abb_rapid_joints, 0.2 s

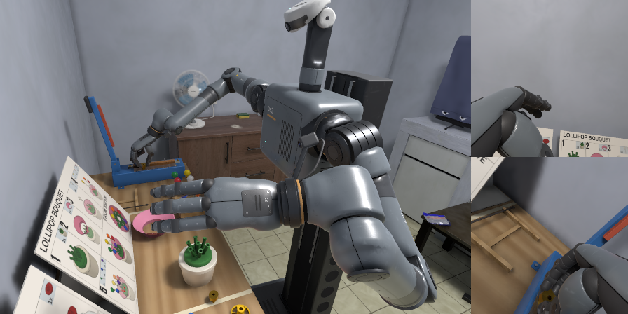R joints 8 97 -38 111 63 -26 34, 523 -451 869, 0 0 -100, 100 10 0, 14, tips 15 30 123, 25 59 123, 6 62 125, -14 43 56. L joints -12 37 45 126 -90 65 -155, 442 318 1174, 44 -73 -52, -89 -30 -33, 96, tips 17 13 122, 29 -106 123, 6 -107 125, -18 -107 121. Torso joints 654. Base. Camera 506 667 1415, -31 -85 -42, -95 32 5
T_ROB_R: MoveAbsJ [7.9,97.0,-37.6,111.2,63.0,-25.6,33.9], vmax, fine, tool0;
T_ROB_R: g_MoveTo 14.3;
T_ROB_R: Set_thumb [15.1,30.0,123.4];
T_ROB_R: Set_index [24.6,59.1,123.4];
T_ROB_R: Set_middle [5.6,62.4,124.9];
T_ROB_R: Set_ring [-13.5,42.5,56.4];
T_ROB_L: MoveAbsJ [-12.2,36.9,45.5,126.0,-90.4,64.7,-154.8], vmax, fine, tool0;
T_ROB_L: g_MoveTo 96.0;
T_ROB_L: Set_thumb [16.8,12.6,122.0];
T_ROB_L: Set_index [29.1,-106.0,123.5];
T_ROB_L: Set_middle [5.6,-106.9,124.6];
T_ROB_L: Set_ring [-18.0,-107.0,121.0];
Set_torso [653.6];
Set_base [0.0,0.0,0.0];

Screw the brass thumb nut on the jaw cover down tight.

T_ROB_R: MoveAbsJ [7.6,97.0,-37.6,111.0,62.5,-25.5,34.5], vmax, fine, tool0;
T_ROB_R: g_MoveTo 0.0;
T_ROB_R: Set_thumb [21.9,60.4,111.3];
T_ROB_R: Set_index [23.7,48.6,119.1];
T_ROB_R: Set_middle [5.6,46.0,117.4];
T_ROB_R: Set_ring [-13.4,42.6,56.3];
T_ROB_L: MoveAbsJ [-12.2,36.9,45.4,126.1,-90.4,64.6,-154.7], vmax, fine, tool0;
